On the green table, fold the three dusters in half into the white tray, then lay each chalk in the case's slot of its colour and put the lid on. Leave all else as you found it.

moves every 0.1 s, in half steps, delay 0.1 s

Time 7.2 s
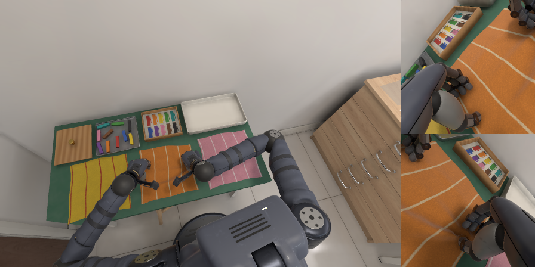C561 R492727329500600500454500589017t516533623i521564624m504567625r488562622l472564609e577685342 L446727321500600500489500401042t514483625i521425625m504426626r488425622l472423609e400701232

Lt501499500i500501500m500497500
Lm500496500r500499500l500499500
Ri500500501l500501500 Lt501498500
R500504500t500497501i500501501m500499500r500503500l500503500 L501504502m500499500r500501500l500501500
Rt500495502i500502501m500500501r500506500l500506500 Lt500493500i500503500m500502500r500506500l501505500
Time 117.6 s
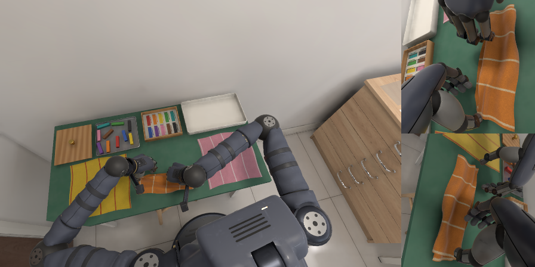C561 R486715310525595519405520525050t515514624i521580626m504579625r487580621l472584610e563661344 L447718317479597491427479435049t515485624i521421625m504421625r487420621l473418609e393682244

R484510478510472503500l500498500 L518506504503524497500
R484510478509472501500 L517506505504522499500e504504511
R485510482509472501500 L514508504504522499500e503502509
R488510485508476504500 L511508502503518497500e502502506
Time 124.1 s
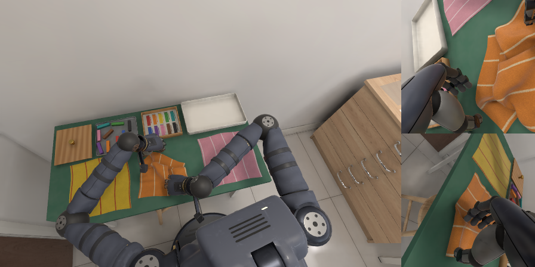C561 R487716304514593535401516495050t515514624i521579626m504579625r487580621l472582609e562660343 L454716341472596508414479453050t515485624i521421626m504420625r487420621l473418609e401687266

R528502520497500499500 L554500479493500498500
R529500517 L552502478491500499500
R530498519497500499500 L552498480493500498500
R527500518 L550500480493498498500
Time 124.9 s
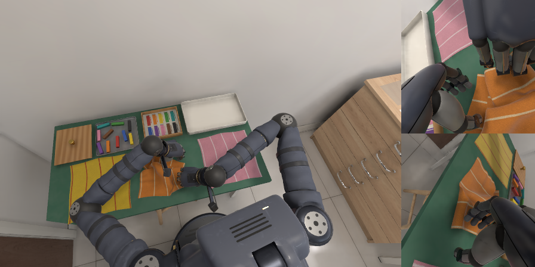C561 R498718311514594532402517495050t515514624i521579626m504579625r487580621l472582609e579660346 L475717333474596498414476455050t515485624i521421626m504420625r487420621l473418609e408689276

R506520504 L509520495
R505522502498500501500 L506520498
R503520503 L503522497497500499500
R503520503 L503522497
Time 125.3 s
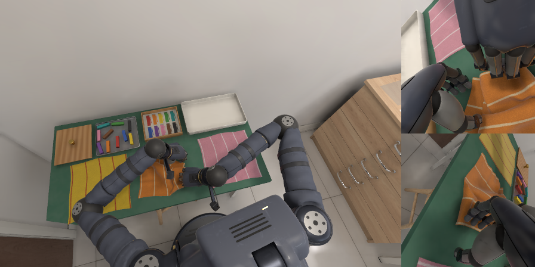C561 R500722312514594532402517495050t515514624i521579626m504579625r487580621l472582609e581663346 L477721332474597498414476455050t515485624i521421626m504420625r487420621l473418609e409691276

R504520501 L504518499
R504516499 L503514501
L502510506
R506506498 L500504511503500501500
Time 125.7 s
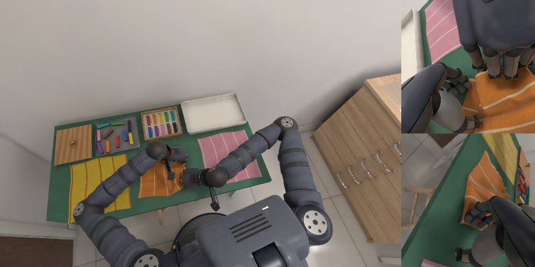C561 R500725312514594532401516495050t515514624i521579625m504579625r487580621l472582609e582666345 L477725332475597497414476456049t515485624i521422626m504420625r487420621l473418609e410693275

R507506495 L498504518504500501500i500498500
R506506494 L497504522506498500500i500497500
R507506491 L496504525507498502500i500496500
R509506489 L497504527505498502500i499495500
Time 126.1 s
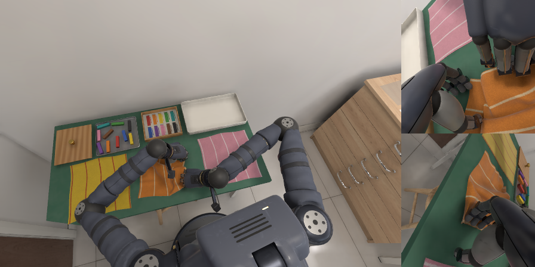C561 R501725312513594532401516495051t515514624i520580625m504579625r487580621l472582609e583666345 L477725335475597501414478454048t515485624i522424625m504420625r487420621l473418609e410693276

R509506489i502498500 L498502526505500502500
R507506491 L498504526507500502500i499494501
R507506491 L498504524507498502500
R509506490 L498504524507498502500i500494501
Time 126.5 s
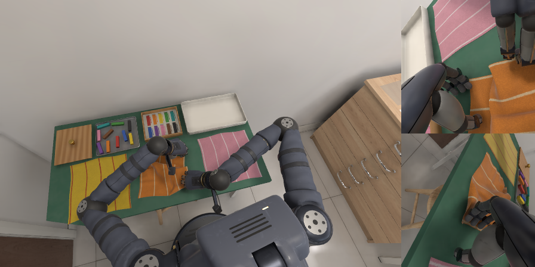C561 R502725310513594532401515495050t515514624i520580625m504579625r487580621l472582609e583666345 L477725341474596505414479453049t515486624i521423625m504420625r487420621l473418609e411693278

R509506490i503498500 L497504527507498502500i499493500
R507506491 L497504527505498502500
R507506491 L498504526505500502500i499493500
R509506490 L498504526507500502500
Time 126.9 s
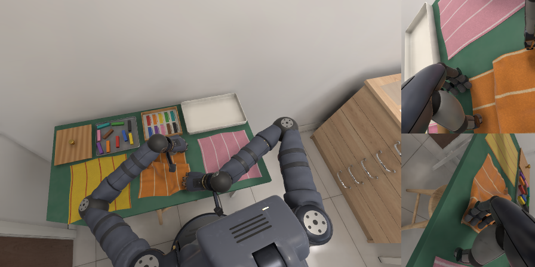C561 R503725308513594532401515495050t515514624i521579625m504579625r487580621l472582609e583666345 L477725346473596509415481452050t515486624i521421625m504420625r487420621l473418609e413693279

R509506490i502498501 L498504526507498502500
R507506491 L498504524507498502500
R507506489 L498504524
R509506489 L498506524505498502500
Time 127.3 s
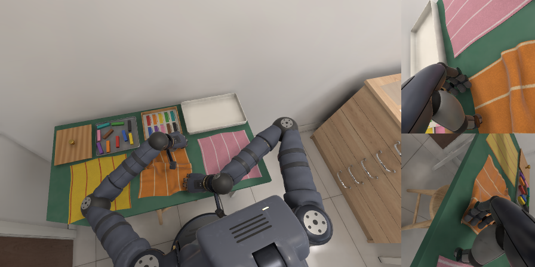C561 R504725307513594532401515495050t515514624i521579626m504579625r487580621l472582609e583666345 L476725351473595513415483451050t515486624i521420625m504420625r487420621l473418609e414693280

R507508491 L498506520505498502500
R506508494 L498504513i500496501
hold
Ri502499500 L498504505
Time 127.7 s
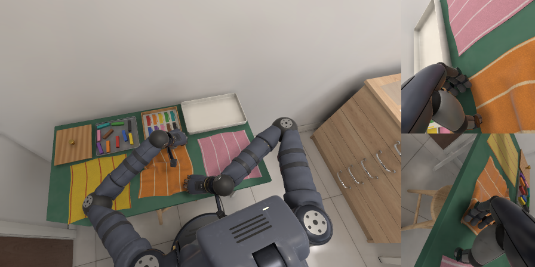C561 R504725306513594532401515495050t515514624i521579626m504579625r487580621l472582609e582667345 L477725354473595515415484450050t515486624i521420626m504420625r487420621l473418609e415694282

L497506503i500496500
Ri502499499
hold
R504504499 L496502501
R502494499 L496494499
R497484499 L497484497i499497500
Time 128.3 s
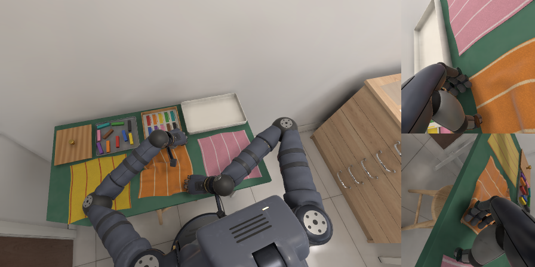C561 R505725306513594532401516495050t515514624i522579625m504579625r487580621l472582609e582667345 L476725354472595515415483450051t515486624i521419626m504420625r487420621l473418609e415693282

R494474500i500499501 L496472495496500501500i499501500
R494470500i498501501 L495468491494500502500i500503500
R490470501i498501500 L493468492494498502500i500504500
R481474500 L486474490
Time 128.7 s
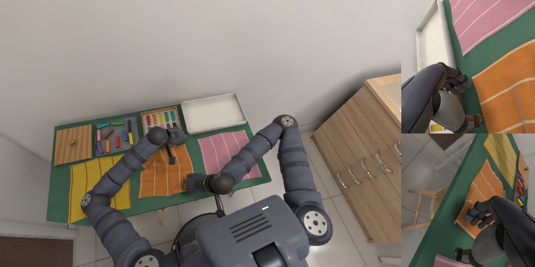C561 R504719306514594532402517495050t515514624i522579626m504579625r487580621l472582609e581663346 L475719353471595513415481450051t515486624i521419626m504420625r487420621l473418609e414691283

R468482499 L474482486496498501500
R454492495497500499500 L464490481496498499500e473486478
R443496494496500499500 L454496478
R438498492 L449500475497498497500
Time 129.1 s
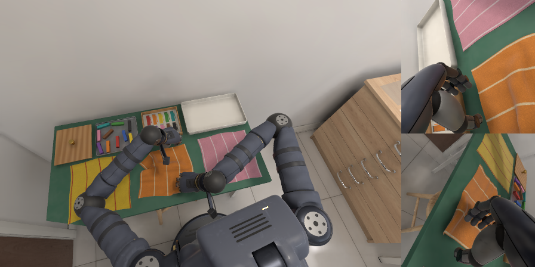C561 R496716305515594530402517494050t515514624i521579625m504579625r487580621l472582609e574660345 L469715349471595510416480449050t515486624i521421626m504420625r487420621l473418609e411688281

R438500492496500501500 L449500475497498497500
R438500492496500499500 L449500475496498499500
R438500492 L449500475496498499500
R438500492496500501500 L449500475497498497500
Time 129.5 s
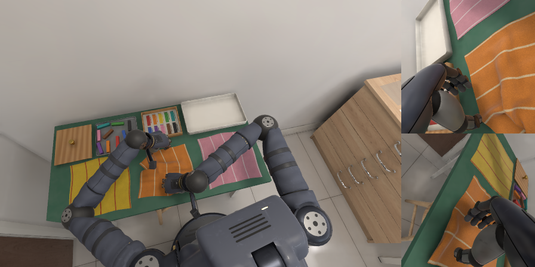C561 R482716303515595528402518494050t515514624i521579625m504579625r487580621l472582609e562661343 L457715344472596507417480449050t515486624i521421626m504420625r487420621l473418609e404686271

R436500493496500501500 L449500475497498497500
R437500494496500501500 L449500475496498499500
R439502494496500501500 L447500476496498499500
R440500491496500501500e452512478 L449502475
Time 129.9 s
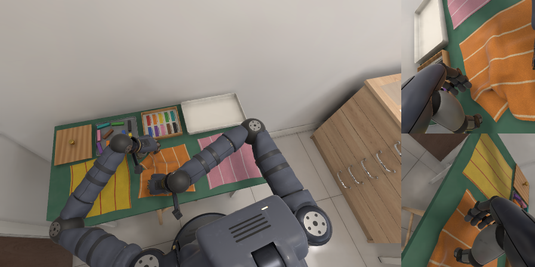C561 R467716302515596525402517493050t515514624i521579625m504579625r487580621l472582609e550661340 L446715338474596504417480448050t515486624i521421626m504420625r487420621l473418609e399685262

R440500491e454512478 L452500477497498497500
R447502493498500501500 L457500479
R460504495498500501500 L467506484497498499500
R473510497498500501500 L477512489
